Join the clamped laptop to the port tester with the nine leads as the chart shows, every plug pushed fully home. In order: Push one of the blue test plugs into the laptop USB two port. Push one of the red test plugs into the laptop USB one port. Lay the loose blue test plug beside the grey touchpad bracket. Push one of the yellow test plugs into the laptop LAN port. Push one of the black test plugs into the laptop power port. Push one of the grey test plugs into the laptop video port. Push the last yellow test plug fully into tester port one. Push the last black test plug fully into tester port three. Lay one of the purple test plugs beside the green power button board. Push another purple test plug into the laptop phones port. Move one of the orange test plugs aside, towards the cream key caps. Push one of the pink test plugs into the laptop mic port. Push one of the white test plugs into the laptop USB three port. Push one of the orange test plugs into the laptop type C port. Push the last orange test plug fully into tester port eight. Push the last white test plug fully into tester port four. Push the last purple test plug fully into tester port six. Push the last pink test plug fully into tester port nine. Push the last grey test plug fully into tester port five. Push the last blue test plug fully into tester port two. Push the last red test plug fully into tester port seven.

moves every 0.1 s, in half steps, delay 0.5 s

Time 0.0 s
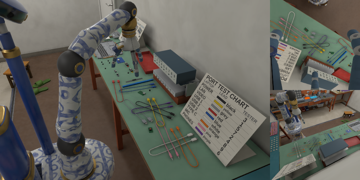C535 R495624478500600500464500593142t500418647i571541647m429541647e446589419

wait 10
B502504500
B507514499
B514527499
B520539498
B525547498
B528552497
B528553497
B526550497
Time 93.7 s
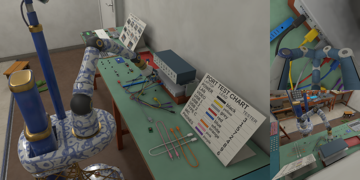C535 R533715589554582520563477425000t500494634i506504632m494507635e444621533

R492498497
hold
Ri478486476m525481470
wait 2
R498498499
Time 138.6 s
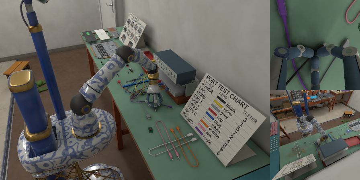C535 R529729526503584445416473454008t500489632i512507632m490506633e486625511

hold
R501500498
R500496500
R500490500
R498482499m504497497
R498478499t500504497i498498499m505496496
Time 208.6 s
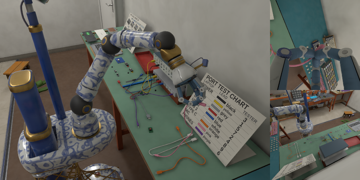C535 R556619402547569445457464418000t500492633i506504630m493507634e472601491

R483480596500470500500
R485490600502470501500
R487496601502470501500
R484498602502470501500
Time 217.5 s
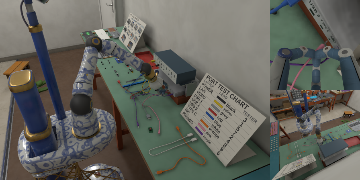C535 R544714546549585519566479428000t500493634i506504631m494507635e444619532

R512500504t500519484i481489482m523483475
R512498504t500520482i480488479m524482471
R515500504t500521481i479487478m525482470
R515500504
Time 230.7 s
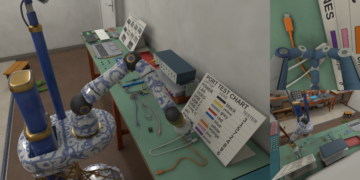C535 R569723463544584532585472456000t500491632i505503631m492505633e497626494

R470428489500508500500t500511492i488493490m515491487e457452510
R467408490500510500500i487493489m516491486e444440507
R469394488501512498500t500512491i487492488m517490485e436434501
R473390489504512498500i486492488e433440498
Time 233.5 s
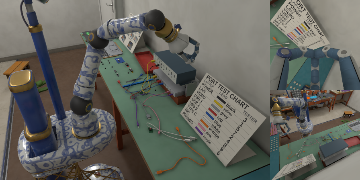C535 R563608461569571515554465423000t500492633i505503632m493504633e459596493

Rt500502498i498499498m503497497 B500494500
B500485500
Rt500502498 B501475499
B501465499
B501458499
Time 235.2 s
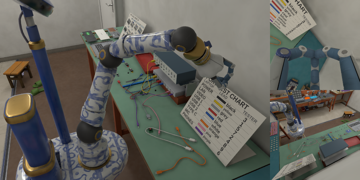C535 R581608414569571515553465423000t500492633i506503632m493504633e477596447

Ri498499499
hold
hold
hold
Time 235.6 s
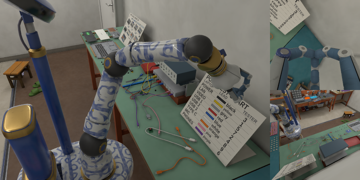C535 R588608397569571515553465423000t500492633i506503632m493504633e484596430

hold
hold
R493518512500502500500t500502499m502498498
R487542526500504503500t500500499i500500499m500499498
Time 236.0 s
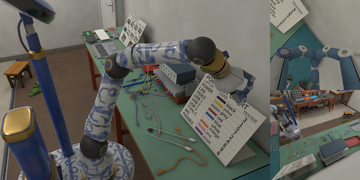C535 R589608393569571515553465423000t500492633i506503632m493504633e485596427

R478564544499506504500t500496499i504503500m497501499
R473578550498508506500t500497500m497502500e465524574
R468586557498510506500t500494500i507504501m494503500e464534581
R469592559499510507500t500497501i504502501m496502501e466538580
R469592559499510507500t500496500i504502500m496502500e465540574
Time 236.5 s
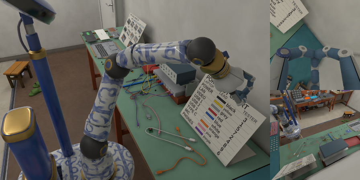C535 R589609394569571515553465423000t500492633i506503632m493504633e484596428

R469592559499508507500i503501500m498502500e464544569
R469592559499508507500t500498500i502501500
R469592559499510507500
R469594559499510507500
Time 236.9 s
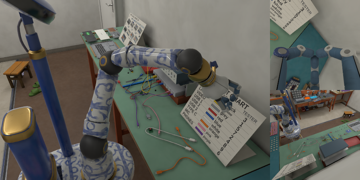C535 R584625404568573510549466420007t500488632i510506632m490505632e477600442

R467592558499510507500
R468592557499508507500
R469592559499508507500e464560546
R469594559499510507500e463564544
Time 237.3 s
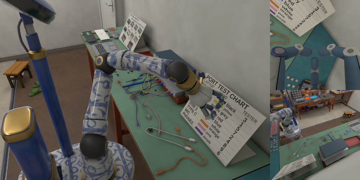C535 R577644416565575506545467417015t500484633i514508632m486507632e469609457

R469594559501510506500e460562538
R467592558501508506500e460560532
R467592558501508506500
R469594559501510508500
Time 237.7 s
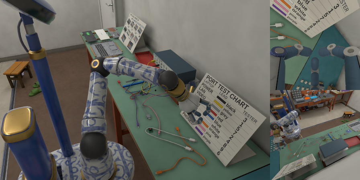C535 R571664428562578501541469414016t500484633i514508632m486508632e461620467

R469592559502508507500
R473590555501508506500e468556515
R479586547501508506500e480560515
R493572532
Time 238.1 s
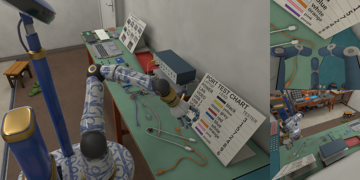C535 R564683440560580497536470412016t500484633i514508632m486508632e453633476

R504554518502502504500
R505528507
hold
R500500500
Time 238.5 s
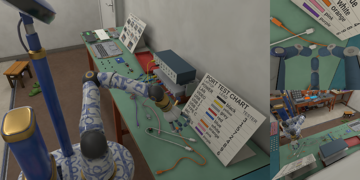C535 R559700451556582494532472409016t500484633i514508632m486508632e445646480

hold
hold
hold
R501498498
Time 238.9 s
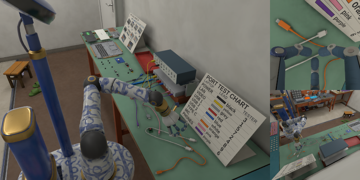C535 R558714457554584492529473408016t500484633i514508632m486508632e445652482

R503498500
hold
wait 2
R518514499
R541530499500500503500
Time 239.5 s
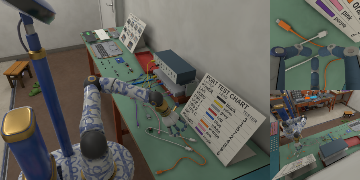C535 R558714457554584492529473408016t500484633i514508632m486508632e446652482

R558550497501502506500e577522509
R561558497502502507500e579534509
R545554497502500504500
R527542498
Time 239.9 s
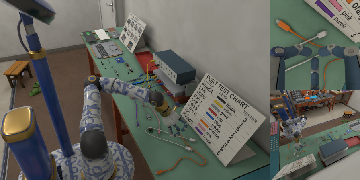C535 R558714457554584492529473408016t500484633i514508632m486508632e446652482

R510524497
Rm501500500
hold
Rm500500501
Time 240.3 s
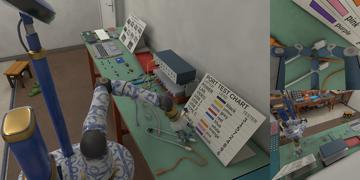C535 R570725456550586492529474408016t500484633i514508632m486508632e459656484

Rt500502500i498499500m501499501
Rt500504500i496498500m503498501
hold
R503504500t500504501i496497500m503498501
Rt500504501i496497500m503498501
Rt500504500i496497500m504498500
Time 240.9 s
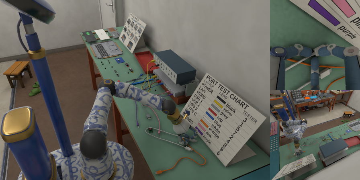C535 R571728456550586492529475408015t500484632i514508632m486508632e463659484

Rt500503498i496497497m504498498
Rt500504496i494497496m506497496
Rt500504497
Rt500504497m506497497
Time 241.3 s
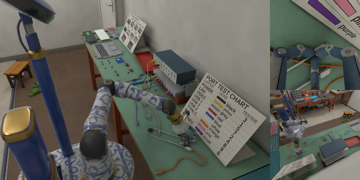C535 R571728456550586492529475408008t500489633i510506633m488506632e463659484

R503502502t500504497i496498498
R503498502t500504497i496497498m506497497
R503492502t500505497m507496496
R502484501500500500500i495497497
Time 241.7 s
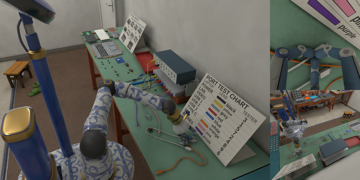C535 R571728456550586492530474408004t500491633i507504631m489506632e463659484

R500478500t500506496i495496496m508495494
R498474499t500507496i494496496m509495494
R498476499t500507495i493495495m509494493
R500484500t500508495m510494493
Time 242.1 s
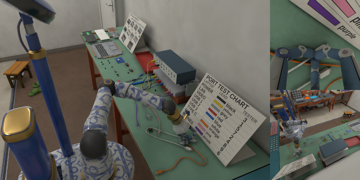C535 R571728456550586492530475408001t500491632i505504630m490506632e463659484

Rt500509494i492494493m511493491
Ri491494493m512493491
Rt500510493i490493492m512492490
Rm513492489
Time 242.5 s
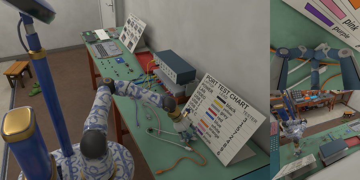C535 R572724456550586492530475408001t500492632i505504630m491506632e463656483

Rt500511492i489492491m514491489
Ri488492490m514491488
Rt500512491i488492489m515491487
Rt500513490i487491488m516490486
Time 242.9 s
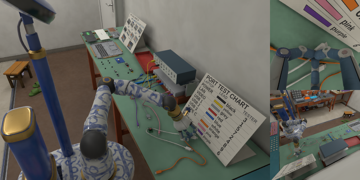C535 R572722456550586492530475408001t500492633i505504630m491506632e463655483

R497498500i486491488
R488486506t500514490i486491487m517489485
R474472510t500514489i485490486m518489484e467492500
R459456516t500515488m518489483e448488498
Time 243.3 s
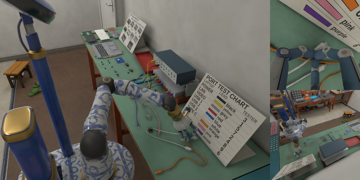C535 R572722456550586492530475408000t500492633i504504631m491506633e463655483

R449446523i484489484m519488482
R442438526501502498500t500516487i483489483m520488481
R442438526500502497500
R439438526t500517486i482488482m521487479e430488486
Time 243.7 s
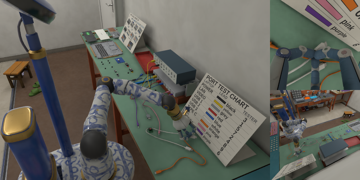C535 R570721457550586492530475408000t500492633i504504631m491506633e462655483

R439438526498500499500e431494484
R439440529498498499500t500518485i481488480m522486478e434494481
R439440529498498499500i481487480m522486477e433494478
R439440529498498499500t500518484i480487479m523486476e436498478
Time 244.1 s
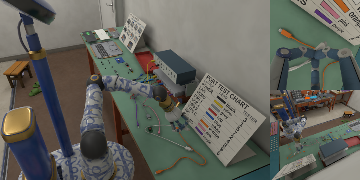C535 R559709461551586493529475408000t500492633i504504631m491506633e449651482

R439440529500498497500t500519483i480487478m523485475
R439438529500498497500i479486477m524485474
R442436528498498496500t500520483
R447432529498496496500
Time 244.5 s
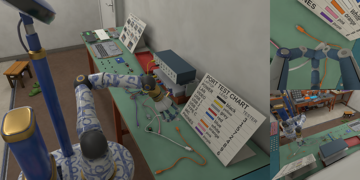C535 R547697467553585493530474408000t500492633i504504631m491506633e434648478

R449428529498494496500
R455426526500494497500e475488480
R459424526500494497500e486496489
R463422527498492496500i478486476e494506498
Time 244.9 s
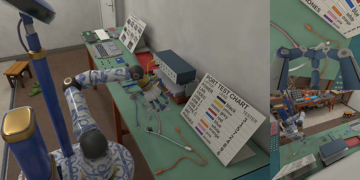C535 R534684473555583494530473409000t500492633i504504631m491506633e422648473

R466420527498490496500e498500499
R469422524500490497500e504494501
R470428522500492497500e504488498
R475440519501492496500e504494501
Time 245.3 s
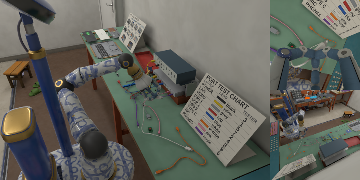C535 R524669479557582495533472410000t500493633i504504631m491506633e413646468

R482454514500494497500e504494501
R492476507
Rt500518484i480486479m523485476
Rt500515488i484489485m519487482
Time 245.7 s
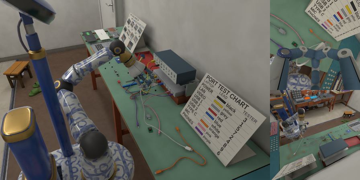C535 R517653485560580499538470413000t500493633i504504631m491506633e413646468

R500500500m519488482
hold
hold
hold
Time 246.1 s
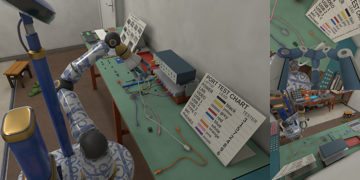C535 R514645487561579501541469414000t500493633i504504631m491506633e413644468

hold
hold
R511500519500496500500
R522502540500490500500
